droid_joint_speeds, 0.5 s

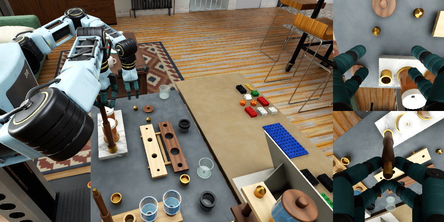R joints 120 28 -93 113 118 -90 24, 351 -39 288, 0 0 -100, 50 87 0, 11, tips 19 -14 129, 19 13 130, -19 5 129, -19 -5 129. L joints 106 51 -108 109 -83 81 -31, 453 200 150, 0 0 -100, 6 -100 0, 61, tips 19 38 131, 19 -39 131, -19 -39 131, -19 39 131. Torso joints 583. Base. Camera 408 -603 731, 20 72 -67, 97 -25 2

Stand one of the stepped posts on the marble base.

[-0.04, 0.00, -0.03, 0.04, -0.06, 0.05, 0.02, 1.00, 0.000, 0.000, 0.000, 0.000, 0.000, 0.000, 0.000, 0.000, 0.000, 0.000, 0.000, 0.000, 0.00, 0.00, 0.00, 0.00, 0.00, 0.00, 0.00, 0.45, 0.000, 0.000, 0.000, 0.000, 0.000, 0.000, 0.000, 0.000, 0.000, 0.000, 0.000, 0.000, 0.000, 0.000, 0.000, 0.000]
